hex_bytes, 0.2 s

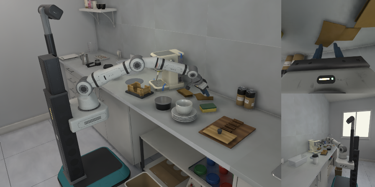R 425 719 1517, 50 84 20, -38 0 93, 36. Base. Camera 758, -3 41 91, 100 6 0

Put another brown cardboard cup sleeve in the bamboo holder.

7E28057CA8C783D94E58D800800800
